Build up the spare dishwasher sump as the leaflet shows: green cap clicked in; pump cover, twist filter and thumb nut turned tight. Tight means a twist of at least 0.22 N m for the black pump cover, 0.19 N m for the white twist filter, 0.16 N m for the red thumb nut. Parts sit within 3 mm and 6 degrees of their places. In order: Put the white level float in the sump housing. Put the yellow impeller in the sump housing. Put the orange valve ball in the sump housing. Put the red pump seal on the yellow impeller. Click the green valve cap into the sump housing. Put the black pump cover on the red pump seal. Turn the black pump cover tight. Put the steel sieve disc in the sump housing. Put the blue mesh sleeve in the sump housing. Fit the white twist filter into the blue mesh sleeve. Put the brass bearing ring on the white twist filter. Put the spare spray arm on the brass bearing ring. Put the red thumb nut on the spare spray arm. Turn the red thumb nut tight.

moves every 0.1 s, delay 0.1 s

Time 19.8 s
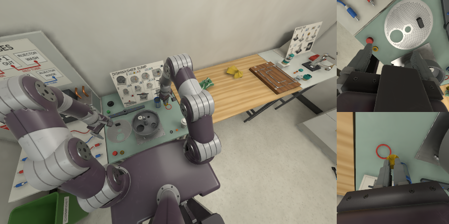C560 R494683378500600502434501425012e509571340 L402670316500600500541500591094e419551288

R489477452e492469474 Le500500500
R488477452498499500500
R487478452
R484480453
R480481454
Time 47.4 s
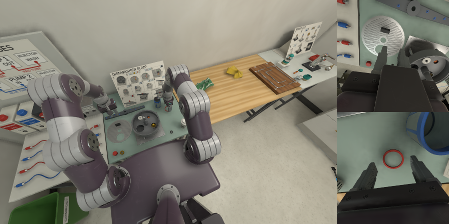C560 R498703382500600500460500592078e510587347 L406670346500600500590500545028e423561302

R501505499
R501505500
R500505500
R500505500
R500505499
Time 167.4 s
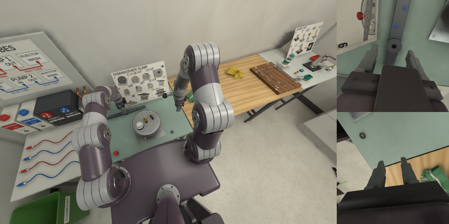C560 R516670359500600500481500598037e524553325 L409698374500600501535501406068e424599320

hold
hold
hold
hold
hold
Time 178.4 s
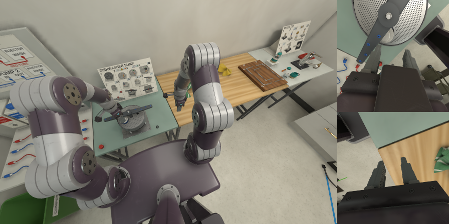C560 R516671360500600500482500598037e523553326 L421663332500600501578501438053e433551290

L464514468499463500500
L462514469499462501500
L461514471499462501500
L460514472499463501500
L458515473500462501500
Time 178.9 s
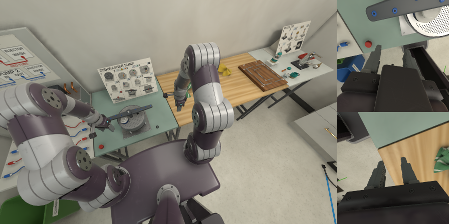C560 R516671360500600500482500598037e523553325 L401670316501600500600499501053e421553286

L458517473500463501500
L460522473499464501500
L464530476499467501500
L469538480500472501500
L479543486500481501500
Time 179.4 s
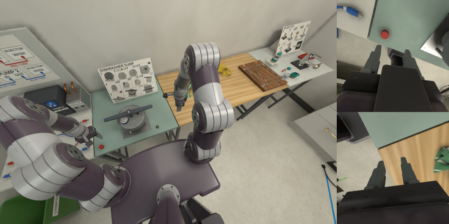C560 R517671360500600500482500598037e523553326 L381683304501600500580499560053e405561283

L488540492500489501500
L496530496
L499518498
L501508499
L501502499500500501500
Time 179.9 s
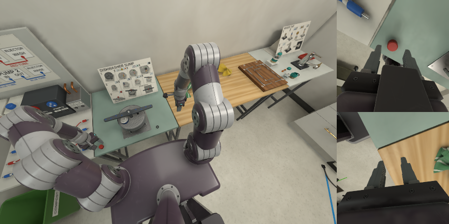C560 R517671360500600500482500598037e524553325 L377699301501600500570499571053e396576285

hold
hold
L501505499
L501511498
L501516498501500500500
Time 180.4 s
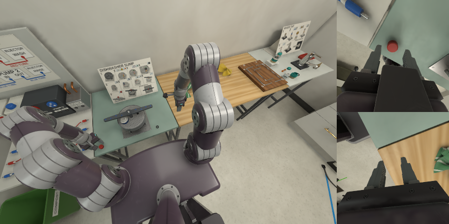C560 R517671360500600500482500598037e523553325 L377701301500600500570500571053e395577285

L501518498
L501516498
L501512499
L501506500
hold
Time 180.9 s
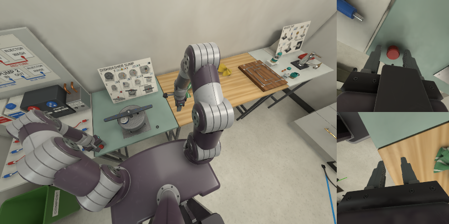C560 R517671360500600500482500598037e524553325 L377709300500600501570499571053e393585287

hold
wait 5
L501499500500500500460
L501499500500500500460
L501499499500500500460
L501499499500500501490
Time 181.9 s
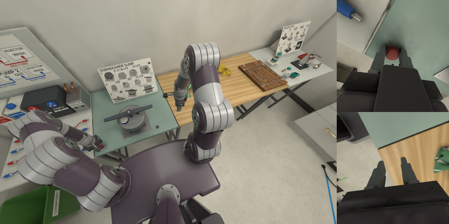C560 R517671360500600500482500598037e524553325 L377709300500600501570499571029e393585287

L501496500500499501490
L503491501500498500490
L508483504500493500500
L517475509500484500500
L524468515500477500500
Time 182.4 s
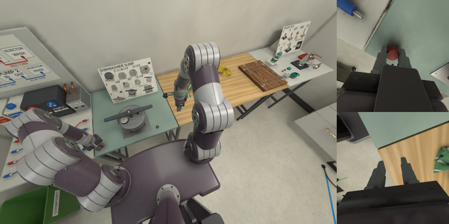C560 R517671360500600500482500598037e524553325 L379706301499600501567500574029e395582287

L530465519500471499500
L534466521500468499500
L536467521500466499500
L536467522500465499500
L535467522500465499500
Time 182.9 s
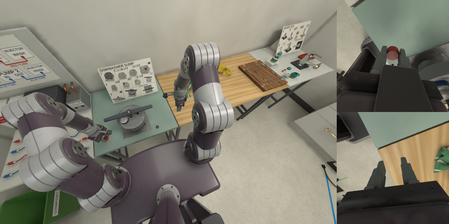C560 R517671360500600500482500598037e523553325 L394688311499600501521500598029e410566290

L535467522500465499500
L536467523500465499500
L535468524500465499500
L534468524500464499500
L533470525500464499500
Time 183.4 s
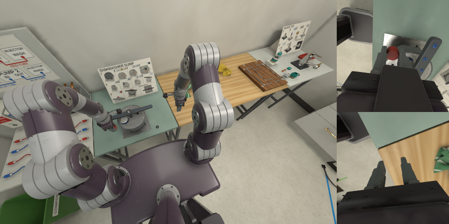C560 R517671360500600500482500598037e523553325 L412671323498600500458499591029e426554290

L531472527501464499500
L527476530501464499500
L523480532501464499500
L518488534501466499500
L512498534501469500500
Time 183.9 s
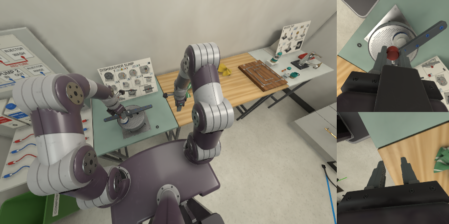C560 R516671360500600500482500598037e523553325 L427658338499600501411499546029e436550291

L507506527501477500500
L503510514501487500500
L501509504501495500500
hold
L500500499
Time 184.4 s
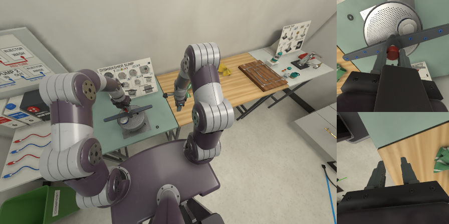C560 R517671359500600500482500598037e523553325 L430661349499600501401499513029e438556298

hold
hold
hold
hold
L499499499
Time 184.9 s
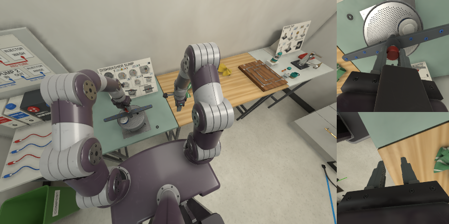C560 R516671359500600500482500598037e523553325 L430661349499600501401499513029e437556298

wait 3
L500500498
L500502498
L500503499
L500503499
L500504499
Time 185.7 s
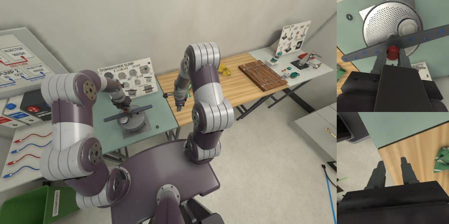C560 R516671359500600500482500598037e523553325 L430662349499600501401499513029e437557299

L500505499
L500505499
L500505499
L500505499
L500504499
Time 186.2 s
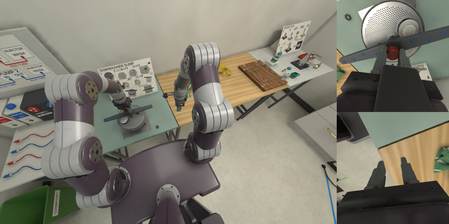C560 R516671359500600500482500598037e523553325 L430665350499600501401499513029e437558300

L500502499
hold
hold
L499502499500523500500
L499502499500546500500
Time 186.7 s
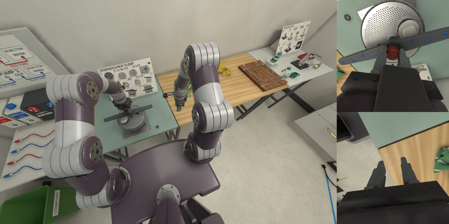C560 R516671360500600500482500598037e523553326 L430665350499600501401499516029e437559301

L499502500500557500500
L499502500500558500500
L499502500500557500500
L499502500500558500500
L499502500500558501500
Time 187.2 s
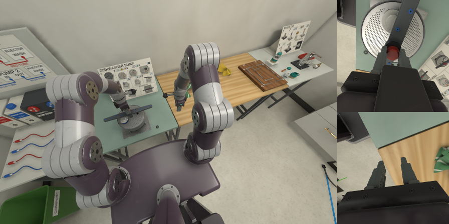C560 R516671360500600500482500598037e523553326 L430665350500600501461498592029e437559301

L499501500500558501500
L499501500500558501500
L499501501500558501500
L499501501500557501500
L500501501500557501500
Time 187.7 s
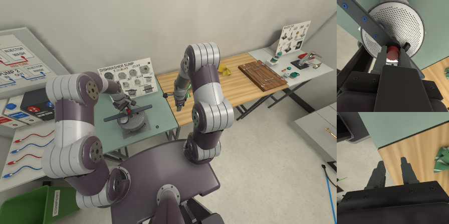C560 R516671360500600500482500598037e523553326 L430665350500600502561499580029e437559301

L500501501500558501500
L500501501500557501500
L500501500500557501500
L500501500500557501500
L500500500500558501500
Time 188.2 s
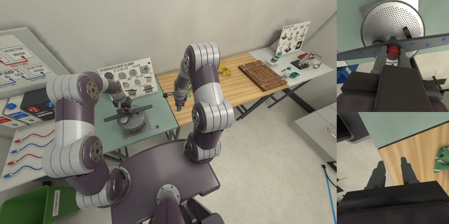C560 R516671360500600500482500598037e523553326 L430665350500600501599500488029e437559301

L500500500501558501500
L500500500501557501500
L500500500501557501500
L500500500501557501500
L500500500501558501500
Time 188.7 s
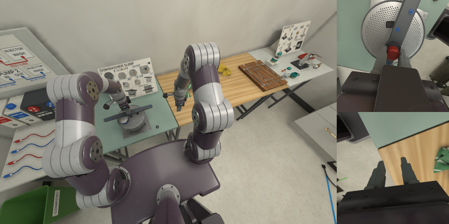C560 R516671360500600500482500598037e523553326 L430665350500600501539500408029e437559301

L500500499501557501500
L500500499501556501500
L500500499501542500500
L500500499501526500500
L500500500501513500500
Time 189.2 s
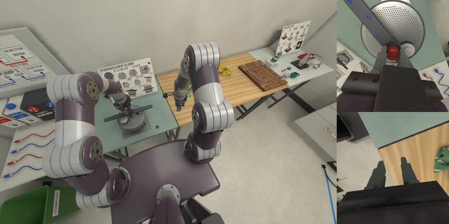C560 R516671360500600500482500598037e523553325 L430665350499600501453500412029e437559301

hold
hold
hold
L500500500501499500510
L500500500501499500508
hold
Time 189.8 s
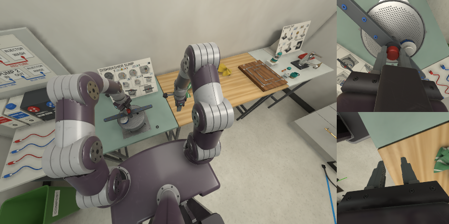C560 R516671360500600500482500598037e523553326 L430666350499600501446500416031e437559301

L500499498
L500498498500488500500
L500499499500466499500
L501499500501449499500
L500499500500443500500
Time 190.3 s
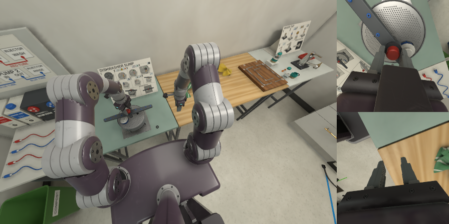C560 R516671359500600500482500598037e523553325 L430666350499600501466501406037e437559301

L500499499500444500500
L500499499500444500500
L500499499500443499500
L499499500500442499500
L499499499500443500500
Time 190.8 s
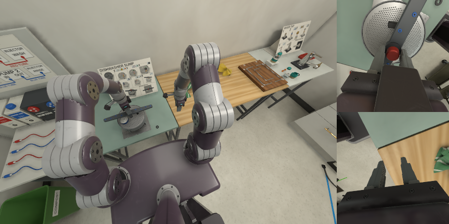C560 R516671359500600500482500598037e523553325 L431665350499600501564501423037e437559301

L499499499500444500500
L500499499501444500500
L499499499501443500500
L499499499500443499500
L499499499500443499500
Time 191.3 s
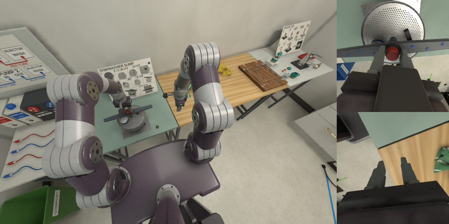C560 R516671359500600500482500598037e523553325 L430665350499600502599501517037e437559300

L499500498500443499500
L500500498501444500500
L500499498501443500500
L500498498500442500500
L500499498500443499500
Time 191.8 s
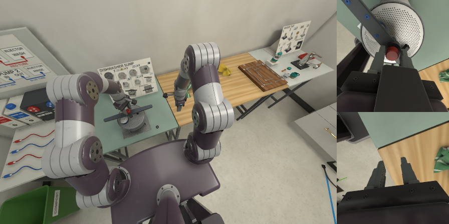C560 R517671359500600500482500598037e523553325 L430665350499600502534499594037e437559300

L500499498501444499500
L500499498501444500500
L500499498500444500500
L501499499500456500500
L500499499500478500500
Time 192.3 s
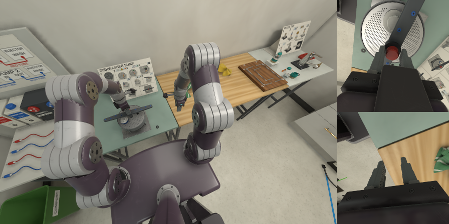C560 R517671359500600500482500598037e523553325 L430665350499600501437499577037e437559300

L500499499500494500500
hold
L500499499501500500463
hold
hold
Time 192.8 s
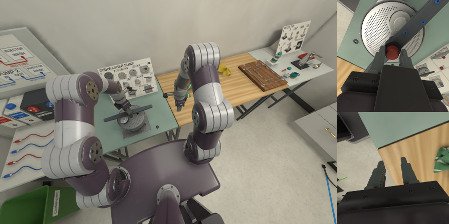C560 R516671359500600500482500598037e523553325 L430665349499600501422499563029e437559300

hold
L499499499500513500500
L499499500500535500500
L499499500500551501500
L499499500500557501500
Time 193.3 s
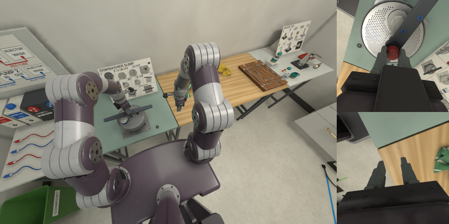C560 R516671360500600500482500598037e523553325 L430665350500600501438499579029e437559300

L499499500500558500500
L499499500500557500500
L499499500500558501500
L499499501500557501500
L499499501500558501500
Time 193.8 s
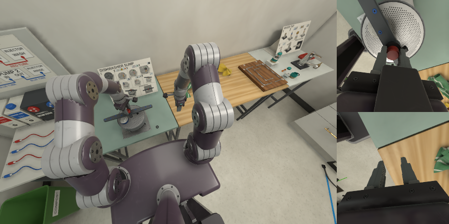C560 R516671360500600500482500598037e523553325 L430665350500600501536499593029e437559300

L500499501500557501500
L500499501500557501500
L500499501500558501500
L500499501501557501500
L500499500501557501500
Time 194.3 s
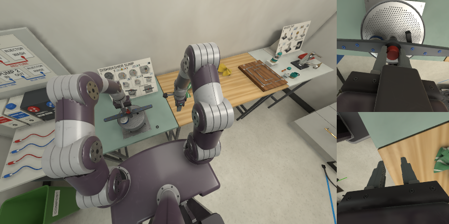C560 R516671360500600500482500598037e523553326 L430665350500600501599500515029e437559301

L500499500501557501500
L500499500500557501500
L500499500501557501500
L501499500501557501500
L500499500501557501500
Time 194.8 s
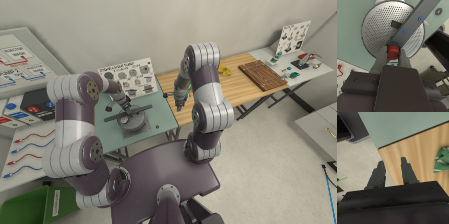C560 R516671360500600500482500598037e523553325 L430665350500600501563501422029e437559301

L500499499501558501500
L500499499501557501500
L500499499501557501500
L500499499501544500500
L500499499501522500500
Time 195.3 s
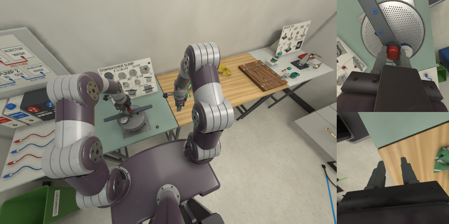C560 R516671360500600500482500598037e523553325 L430666350499600501464501407029e437559300

hold
hold
L500499500500500500510
L500499500500500500508
hold
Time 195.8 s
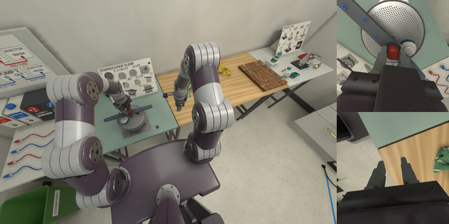C560 R516671360500600500482500598037e523553325 L430666350499600501447500415031e437559301

L500500498
L500500498501496500500
L500499499501477500500
L500499499500456499500
L500499500500445499500
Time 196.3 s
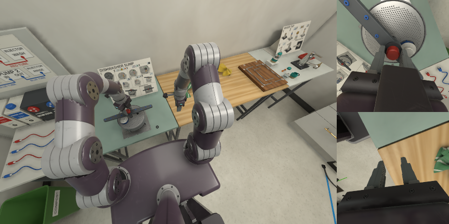C560 R516671359500600500482500598037e523553325 L430666350499600502459501409037e437559300

L500499500500443500500
L500499500500443500500
L500499499500443499500
L500499499500443499500
L500499499500443500500
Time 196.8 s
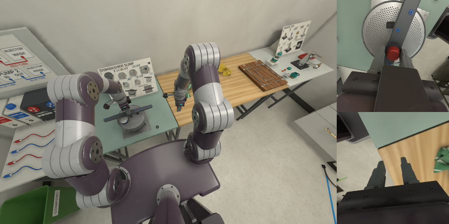C560 R516671359500600500482500598037e523553325 L430666350500600501556501417037e437559301

L499500499500443500500
L499500499501443500500
L499499499501443500500
L499499499500444499500
L499499499500442499500
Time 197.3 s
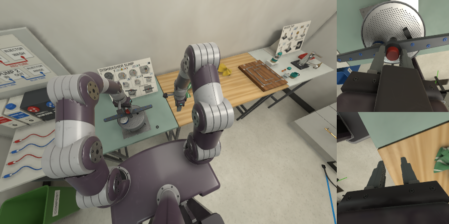C560 R516671359500600500482500598037e523553325 L430666350499600502600501506037e437559300

L499499498500443499500
L500499498500443500500
L500499498500444500500
L500499499501444500500
L500499498501443500500
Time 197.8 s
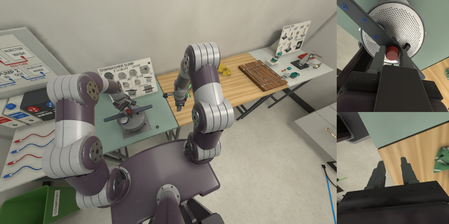C560 R517671359500600500482500598037e523553325 L430666350499600501544500590037e437559301

L500499498501443499500
L500499498500443499500
L500499498500443500500
L500499498500447500500
L500499499501467500500
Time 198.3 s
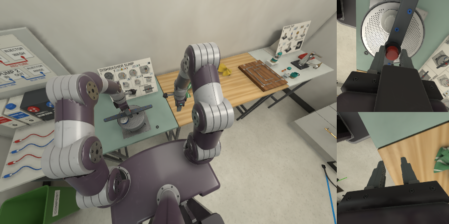C560 R517671359500600500482500598037e523553325 L430666350499600501444499583037e437559300

hold
L500500499500498500500
L500500499500500500463
L500499499
hold
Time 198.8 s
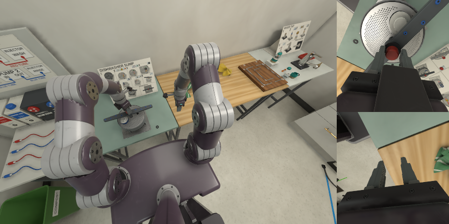C560 R516671359500600500482500598037e523553325 L430666349499600501422499563029e437559300

hold
L499499500500504500500
L499499500500524500500
L499499500501545500500
L499499500500555500500
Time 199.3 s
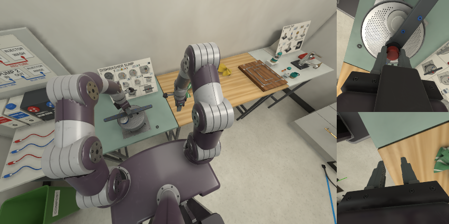C560 R516671360500600500482500598037e523553325 L430666350500600501439499579029e437559301

L499499500500557501500
L499499500501557501500
L499499501500557500500
L499499501500558501500
L500499501501558501500
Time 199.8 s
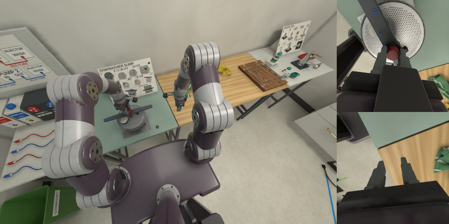C560 R516671360500600500482500598037e523553325 L430666350500600501537499593029e437559301

L500499501500557501500
L500499501500557500500
L500499500500557500500
L500499500500557501500
L500499500501558501500
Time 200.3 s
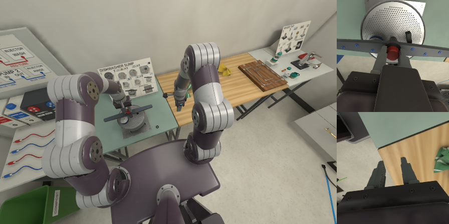C560 R516671360500600500482500598037e523553325 L430666350500600501599500516029e437559301

L500499500501558501500
L500499500500557501500
L500499500500557501500
L500499500501558501500
L500499500501557501500
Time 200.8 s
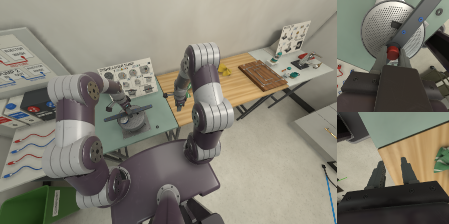C560 R516671360500600500482500598037e523553325 L430666350500600501563501422029e437559301

L500499499501557501500
L500499499501557501500
L500499499501557501500
L500499499501553500500
L500499499501534500500
